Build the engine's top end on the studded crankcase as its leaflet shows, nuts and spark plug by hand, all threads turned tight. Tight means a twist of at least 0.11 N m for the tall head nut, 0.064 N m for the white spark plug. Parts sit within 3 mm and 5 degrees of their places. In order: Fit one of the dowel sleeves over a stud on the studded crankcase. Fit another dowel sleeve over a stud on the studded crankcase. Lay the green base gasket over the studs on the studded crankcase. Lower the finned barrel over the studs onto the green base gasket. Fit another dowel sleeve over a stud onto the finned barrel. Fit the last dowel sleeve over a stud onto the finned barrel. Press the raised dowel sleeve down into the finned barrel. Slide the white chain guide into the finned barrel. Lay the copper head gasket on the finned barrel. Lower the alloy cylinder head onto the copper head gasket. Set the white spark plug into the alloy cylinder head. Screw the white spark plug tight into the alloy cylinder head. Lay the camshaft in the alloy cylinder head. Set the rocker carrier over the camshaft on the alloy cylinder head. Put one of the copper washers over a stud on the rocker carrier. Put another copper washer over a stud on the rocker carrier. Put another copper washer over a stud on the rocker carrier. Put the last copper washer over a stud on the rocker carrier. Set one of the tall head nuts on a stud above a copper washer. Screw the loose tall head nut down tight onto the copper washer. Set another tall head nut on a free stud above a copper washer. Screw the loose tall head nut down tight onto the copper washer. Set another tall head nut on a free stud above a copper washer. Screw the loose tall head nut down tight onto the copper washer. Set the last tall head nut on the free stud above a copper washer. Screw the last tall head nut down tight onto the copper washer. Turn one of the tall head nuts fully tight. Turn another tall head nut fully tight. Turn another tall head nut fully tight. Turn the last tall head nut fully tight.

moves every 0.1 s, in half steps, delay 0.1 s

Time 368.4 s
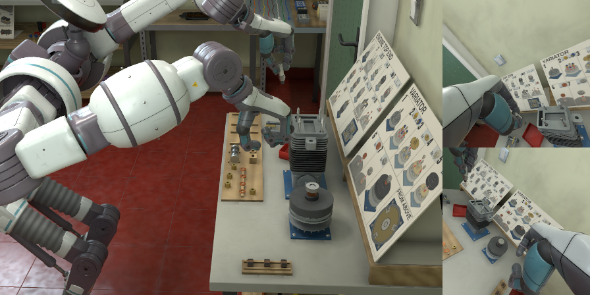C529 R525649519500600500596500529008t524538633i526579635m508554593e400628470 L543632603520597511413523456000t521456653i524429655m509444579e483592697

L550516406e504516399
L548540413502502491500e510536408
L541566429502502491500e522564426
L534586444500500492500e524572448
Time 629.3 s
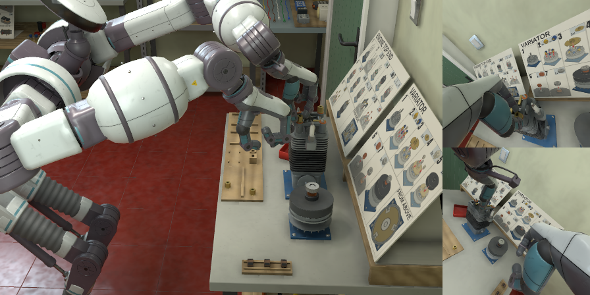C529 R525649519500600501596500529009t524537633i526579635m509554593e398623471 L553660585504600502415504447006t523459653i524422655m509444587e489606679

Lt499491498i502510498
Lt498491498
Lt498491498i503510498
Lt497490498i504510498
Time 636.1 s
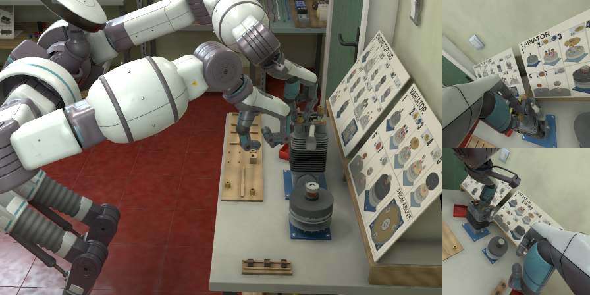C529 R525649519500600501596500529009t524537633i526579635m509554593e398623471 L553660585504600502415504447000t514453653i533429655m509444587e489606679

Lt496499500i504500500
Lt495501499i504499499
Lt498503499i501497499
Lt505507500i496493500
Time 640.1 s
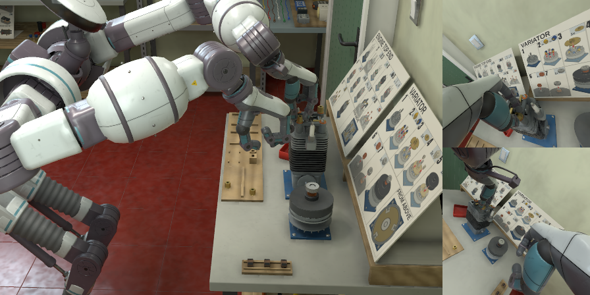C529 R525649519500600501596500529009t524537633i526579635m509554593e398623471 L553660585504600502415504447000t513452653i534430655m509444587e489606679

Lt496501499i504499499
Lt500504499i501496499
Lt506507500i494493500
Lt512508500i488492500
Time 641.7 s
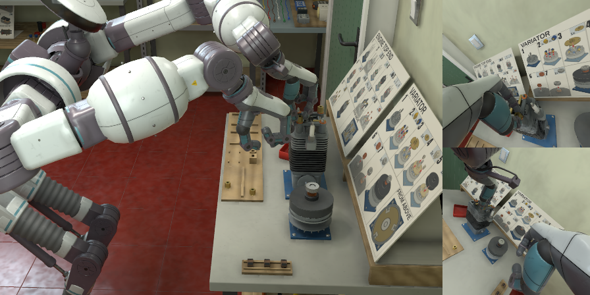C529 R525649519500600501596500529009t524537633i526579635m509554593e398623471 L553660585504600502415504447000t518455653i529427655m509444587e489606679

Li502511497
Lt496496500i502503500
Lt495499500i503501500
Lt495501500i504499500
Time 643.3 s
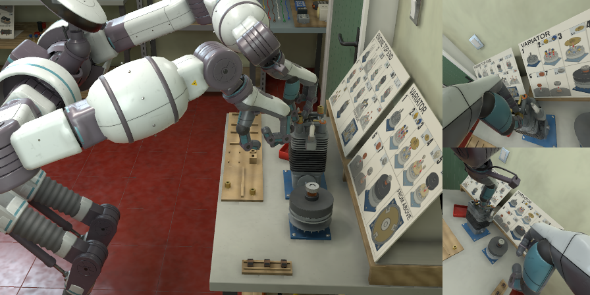C529 R525649519500600501596500529009t524537633i526579635m509554593e398623471 L553660585504600502415504447002t523456653i524425655m509444587e489606679

Lt498490497
Lt498490497i504510497
Lt498490497
Lt498490498
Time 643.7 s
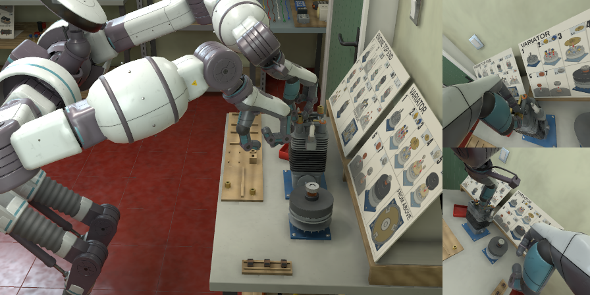C529 R525649519500600501596500529009t524537633i526579635m509554593e398623471 L553660585504600502415504447001t520456653i527426655m509444587e489606679

Lt499490498i501510497
Lt497500500i502500500
Lt496503500i503497500
hold
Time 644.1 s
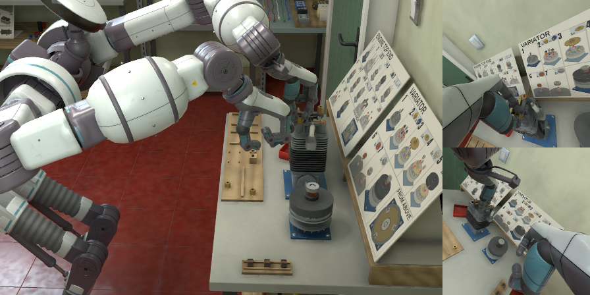C529 R525649519500600501596500529009t524537633i526579635m509554593e398623471 L553660585504600502415504447000t518455653i530426655m509444587e489606679

Lt500503500i499497500
Lt505503500i495497500
Lt508503500i493497500
Lt508502500i494498500
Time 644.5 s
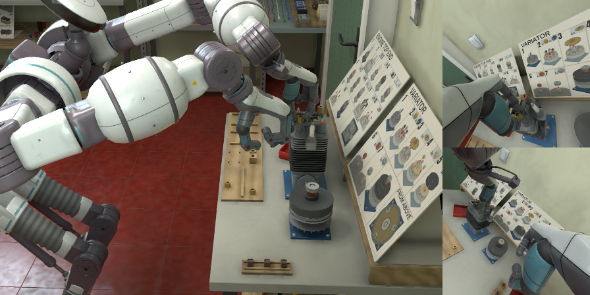C529 R525649519500600501596500529009t524537633i526579635m509554593e398623471 L553660585504600502415504447006t516459653i530422655m509444587e489606679

Lt505498499i497503499
Lt502492499i499508499
Lt501489498i501512498
Lt498490498i501510498
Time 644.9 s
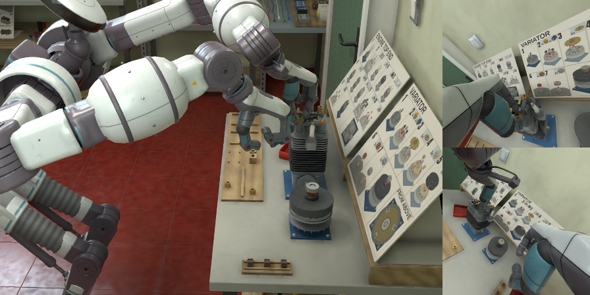C529 R525649519500600501596500529009t524537633i526579635m509554593e398623471 L553660585504600502415504447004t524458653i524424654m509444587e489606679

hold
hold
Li502509498
hold
Lt499491498
Li502509497
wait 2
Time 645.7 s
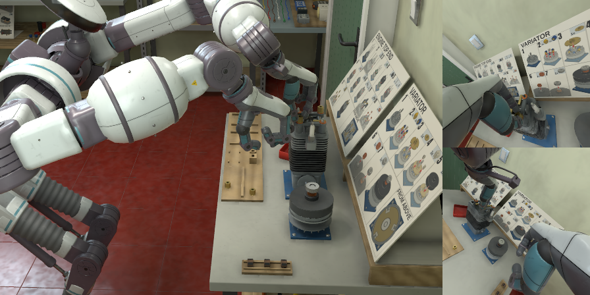C529 R525649519500600501596500529009t524537633i526579635m509554593e398623471 L553660585504600502415504447001t521456653i525426655m509444587e489606679

Lt500500499i501500500
Lt500502500i501497500
Lt499504500i501496500
Lt500503500i500497500
Lt501502500i498498500
Lt503501500
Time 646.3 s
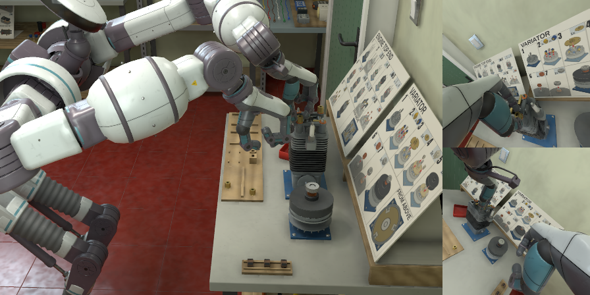C529 R525649519500600501596500529009t524537633i526579635m509554593e398623471 L553660585504600502415504447007t520460653i527422655m509444587e489606679

Li497499500
Lt502499500i498502500
Lt502494499i500506499
Lt501490498i501510498
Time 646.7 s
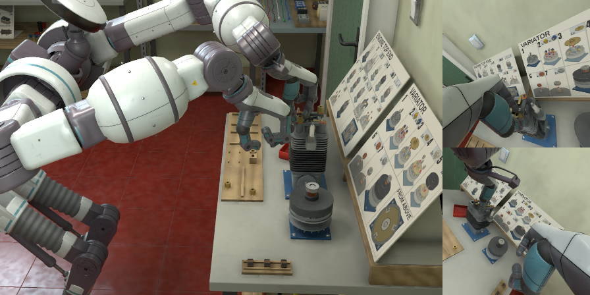C529 R525649519500600501596500529009t524537633i526579635m509554593e398623471 L553660585504600502415504447007t523460653i523422655m509444587e489606679

Lt501489498i502511498
Lt499490498
hold
hold
Lt499491497
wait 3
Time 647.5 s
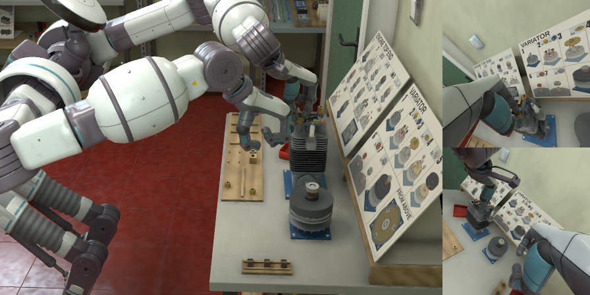C529 R525649519500600501596500529009t524537633i526579635m509554593e398623471 L553660585504600502415504447002t522457653i524425655m509444587e489606679

hold
hold
Lt502494498i501506498
Lt501500499i500500499
Lt501504500i500496500
Li500496500
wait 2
Lt499501500
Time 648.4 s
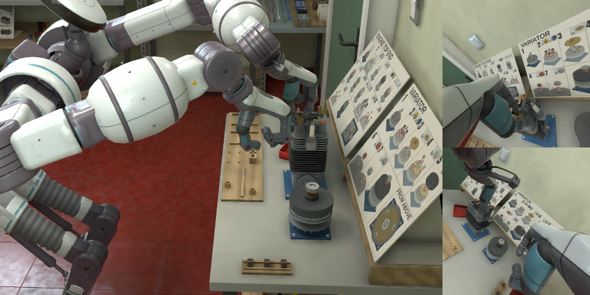C529 R525649519500600501596500529009t524537633i526579635m509554593e398623471 L553660585504600502415504447008t522461653i524421655m509444587e489606679

Lt499500500
Lt499501500i499501500m500500502
Lt499501500m500500503
hold
L500492500t499503500i499498500m500500502
L500476500
L500462500i500498500m500501502
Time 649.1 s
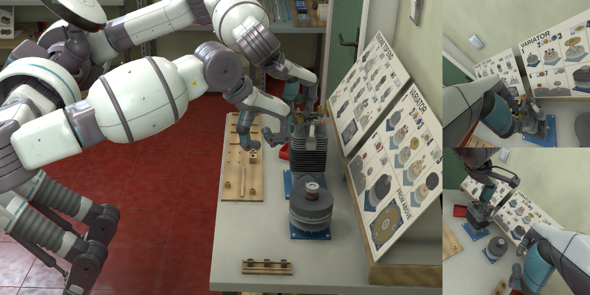C529 R525649519499600501596500529009t524537633i526579635m509554593e398623471 L553660585504600502415504447009t522462653i523421655m509444590e489606679

L500456500
L500462500
Lm500501501
hold
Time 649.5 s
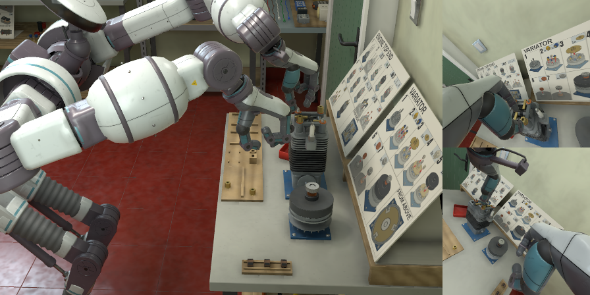C529 R525648519500600501596500529009t524537633i526579635m509554593e398623471 L553651585504600502415504447012t521464653i523420655m509445592e488603678

L500502500
hold
R498500490 L492490500
R498500468 L476476501e491478506
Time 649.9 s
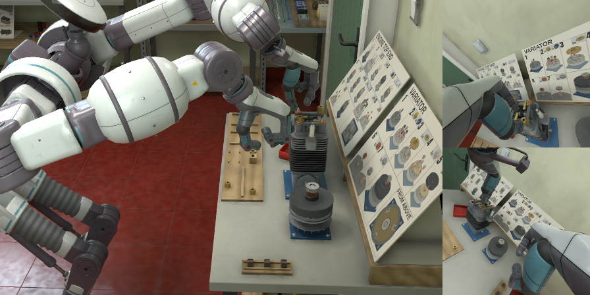C529 R525649519499600501596500529009t524537633i526579635m509554593e398623471 L553651585504600502415504447011t521464653i523420655m509446593e488603678

R496500450 L454474503e489472515
R495498446 L430492506500498500500e495484524
R498498458 L418522508e501498526
R500500480498502500500 L418542508e503504526
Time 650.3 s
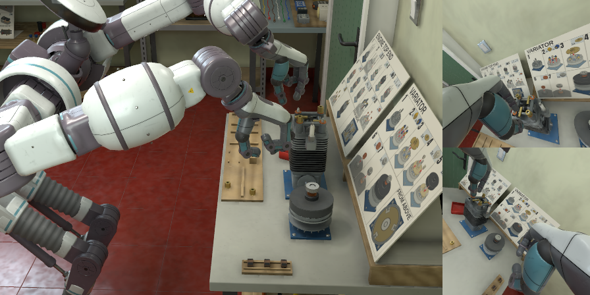C529 R524649510500600501596500529009t524537633i526579635m509554593e396625470 L544647586504600502415504447011t521464653i523419655m509446593e486599681

R501502496 L420558510e507512523
L422566508e511522514
L425572505e512524508
L429576504e511524504
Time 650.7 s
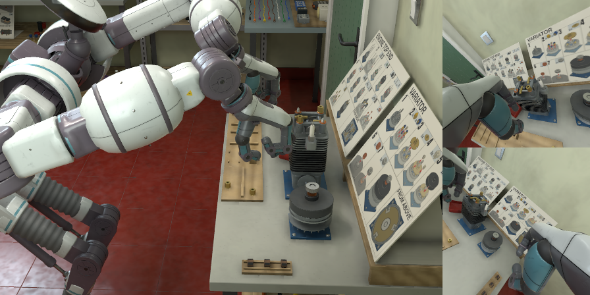C529 R524648507499600500596500529009t524537633i526579635m509554593e395626470 L526658588505600501416505447011t521464653i523419655m509446593e488601686

L434578505e499498494
L440584506e496492489
L444586505
L450590504
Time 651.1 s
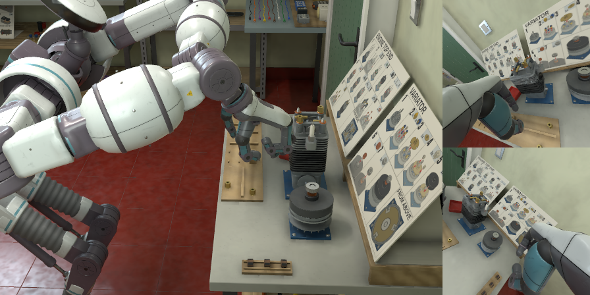C529 R524649507499600500596501529009t524537633i526579635m509554593e395626470 L512675589504600502416504447011t521464653i523419655m509446593e488602686

L460592504500498502500e515540485
L470592502
L478582500
L488566500500500500500
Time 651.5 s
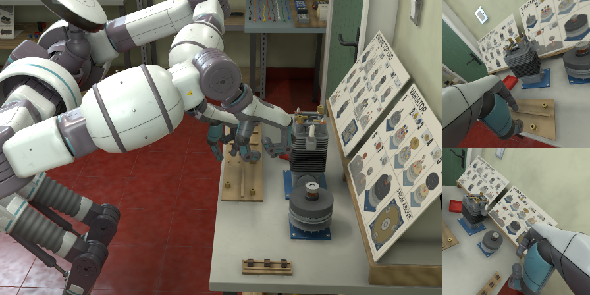C529 R524649507499600500596501529009t524537633i526579635m509554593e396626470 L502695590504600502416504446011t521464653i523419655m509446593e491610683

L494546501
L496522501
hold
hold
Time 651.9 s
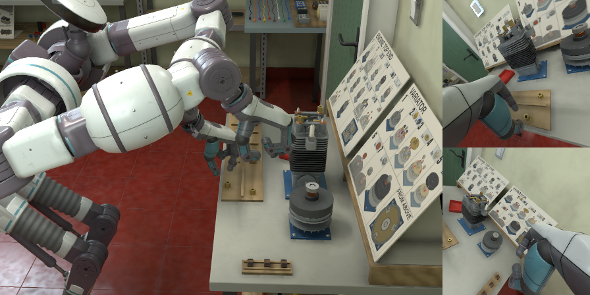C529 R524649507499600500596501529009t524537633i526579635m509554593e395626470 L500705590504600502416504446011t521464653i523419655m509446593e493617681

hold
L513520495500502500500e501504496
L523542491500504500500e504518489
L519548492500504500500e507526493
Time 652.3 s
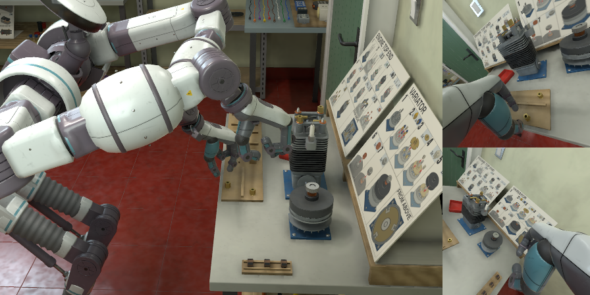C529 R524648507499600500596501529009t524537633i526579635m509554593e395626470 L501707589504600502416504446011t521464653i523419655m509446593e493617680

L509540496e505522493
L502522500
hold
hold
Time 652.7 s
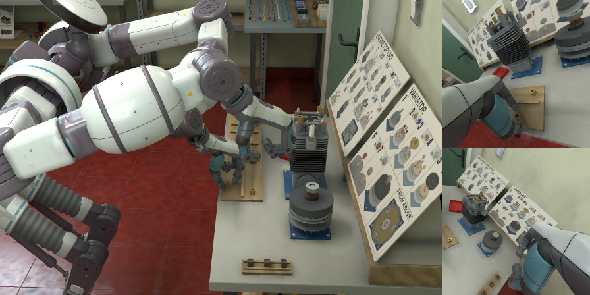C529 R524649507499600500596501529009t524537633i526579635m509554593e396627470 L503715588503600502415504448011t521464653i523419655m509446593e494622679

hold
L500502500t500499500i500502500
Lt500496500i500505500
hold
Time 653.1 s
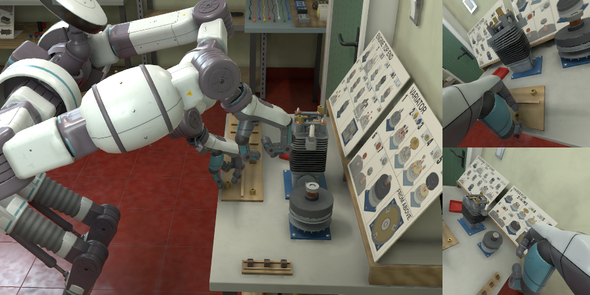C529 R524649507499600500596501529009t524537633i526579635m509554593e396627470 L503715588504600502415504448011t521464653i523420655m509446593e494622679

Lt500496500i501505500
Lt500497500i501505500
Lt500497500i501505500
Lt500501500i500501500
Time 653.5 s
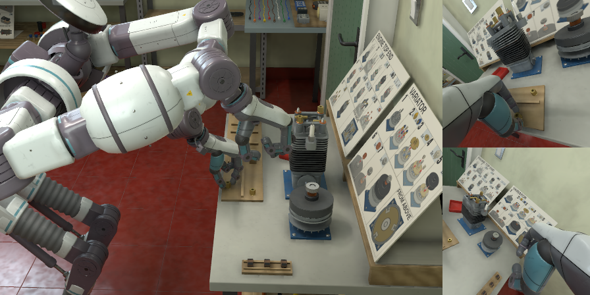C529 R524649507499600500596501529009t524537633i526579635m509554593e396627470 L503715588504600502415504448004t522459653i524426655m509446593e494622679

Lt500496499i500505498m500500499
Lt501492498i501509497m500501496
Lt501488496i502511496
Lt501489497m500500496
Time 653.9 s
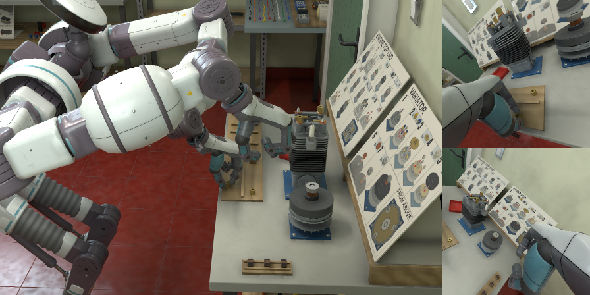C529 R524649507499600500596501529009t524537633i526579635m509554593e396627470 L503715588504600502415504448002t521459653i524428655m509446591e494622679

Lt501488497i502511497m500500496
Lt501489497m500500496
Lm500500496
Lm500500496
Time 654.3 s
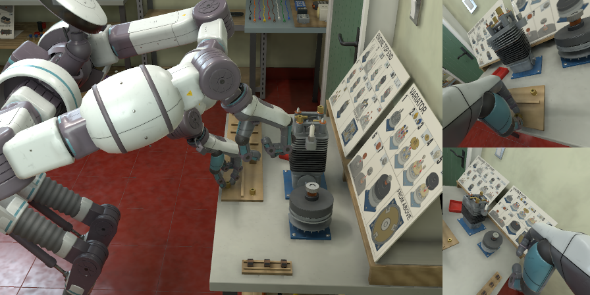C529 R524649507499600500596501529009t524537633i526579635m509554593e396627470 L503715588504600502415504448000t521458653i525428655m509446586e494622679

L500498500
L500482500m500500496
L502462502
L504438501
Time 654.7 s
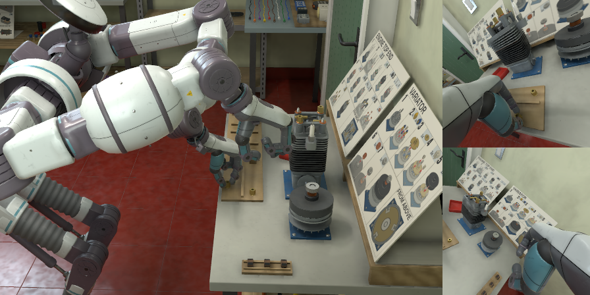C529 R524649507499600500596501529009t524537633i526579635m509554593e396627470 L503714588504600502415504448001t521458653i525428655m509446582e494621679

L506420501t502489497m500498498e486452513
L512406498e482444514
L520396498e481444516
L530392498e481448518
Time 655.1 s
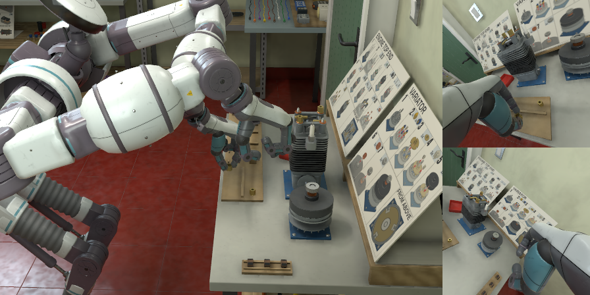C529 R524649507499600500596501529009t524537633i526579635m509554593e396627470 L505697588504600501415504448002t521458653i525428655m509444579e492612682

L538394498e481452516
L546400497e482458512
L556404497e483464507
L567410497e486470501
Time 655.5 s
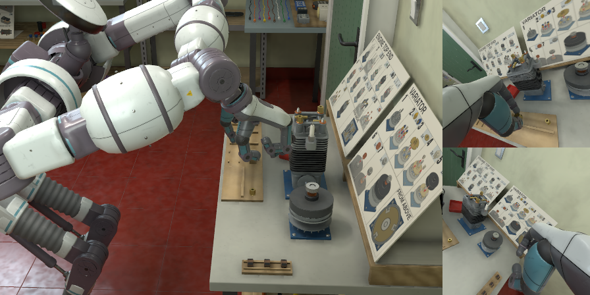C529 R524649507499600500596501529009t524537633i526579635m509554593e396627470 L513675588504600502415504448002t521458653i525428655m509444578e488601686

L573418495e487474497
L581426496e490480490
L589432494e493488483
L597444495e495494476
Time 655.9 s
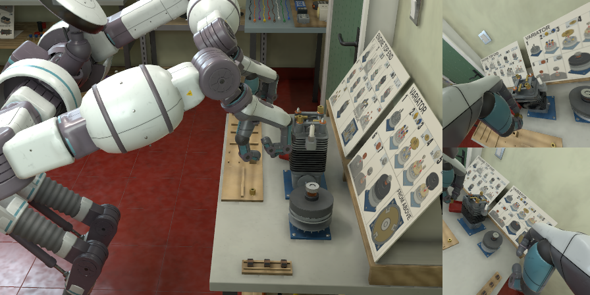C529 R524649507499600500596501529009t524537633i526579635m509554593e396627470 L529656587503600502415504448002t521458653i525428655m509444578e485596685

L601456494e498500470
L607472493e503512465
L607490493499498496500e506522458
L597516495e512536461
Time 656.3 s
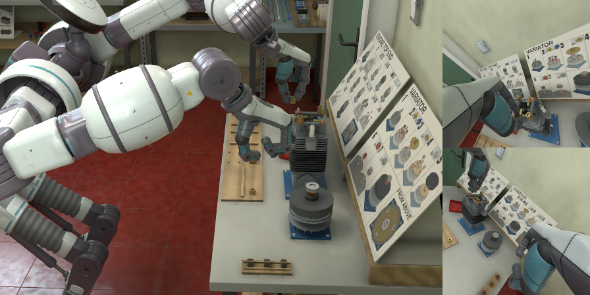C529 R524648507499600500596501529009t524537633i526579635m509554593e396627470 L551646586503600502415503448002t521458653i525428655m509444578e484596678

L580538494e523560473
L552550496e530570486
L528548498e524560499
L512528500e515538503
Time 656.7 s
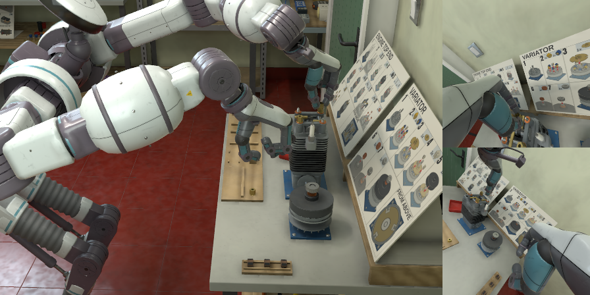C529 R524649507499600500596501528009t524537633i526579635m509554593e396626470 L568652585503600502415504447002t521458653i525428655m509444578e489607671

L502510500e505512503
Le500500502
hold
hold
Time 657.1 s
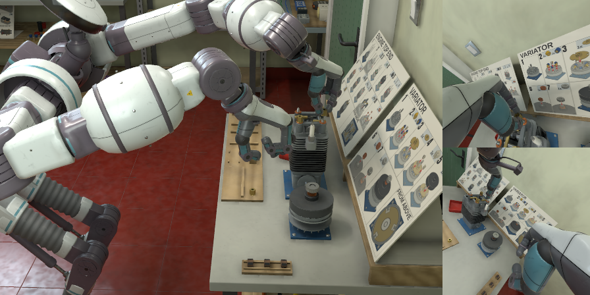C529 R524648507499600500596501529009t524537633i526579635m509554593e396627470 L569655585504600502415505447002t521458653i525428655m509444578e490612672

L502504500
L500506498
L499508496
L499508496
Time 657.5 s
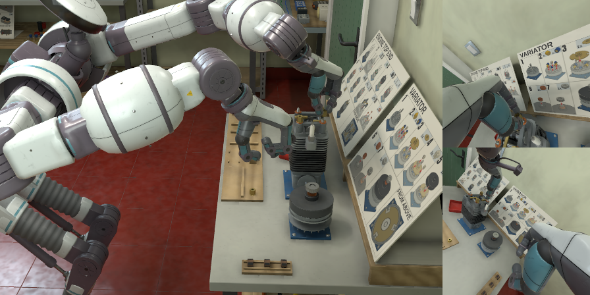C529 R524649507499600500596501529009t524537633i526579635m509554593e396627470 L569656584504600502415505447002t521458653i525428655m509444578e491612671

L500508498
L500508500
L500508502
L500508500
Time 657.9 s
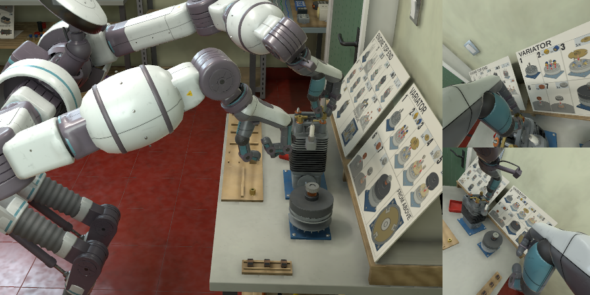C529 R524649507499600500596501529009t524537633i526579635m509554593e396627470 L569658584504600502415505447002t521458653i525428655m509444578e491613671

L500508500
L500508500
hold
L500500500t503489497
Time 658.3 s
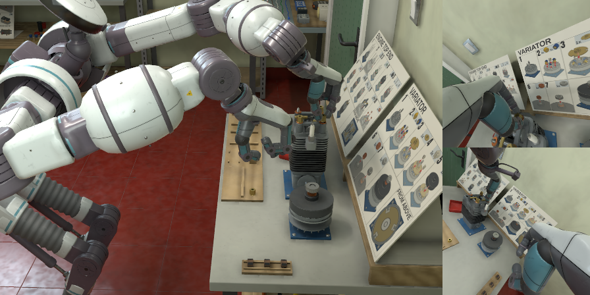C529 R524649507499600500596501529009t524537633i526579635m509554593e396627470 L569659584504600502415505447002t521458653i525428655m509444578e491614672

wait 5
Lt501493498i501507498m500500501
Lt500500499i500499499m500500502
Lt500505500i501495500m500500503
Li500496500m500500503
L502500500m500500503
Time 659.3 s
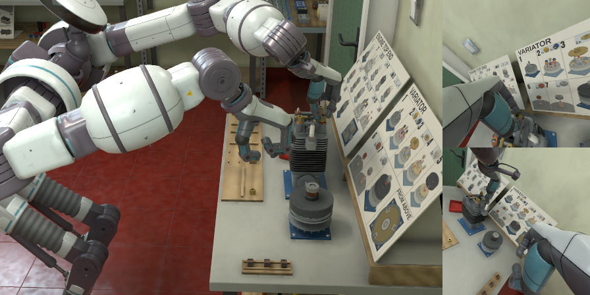C529 R524649507499600500596501529009t524537633i526579635m509554593e396627470 L569659584504600502415505447005t521460653i525426655m509444580e491614672

Lt501501500i499499500m500500503
hold
Lt501498500i499502500m500500502
Lt501494499i500506499
